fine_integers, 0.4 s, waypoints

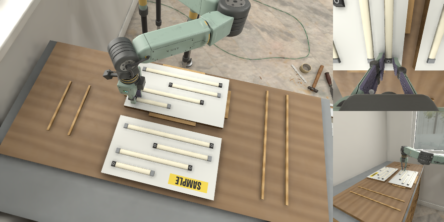R 686 50 55, 0 0 -100, 100 8 0, 22. Base. Camera 971 246 737, -36 -9 -93, -31 95 3
68633,4993,5463,21278,23086,26,2152,0,0,0

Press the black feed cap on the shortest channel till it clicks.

68628,4992,6495,21316,23061,11,2148,23,42,-3
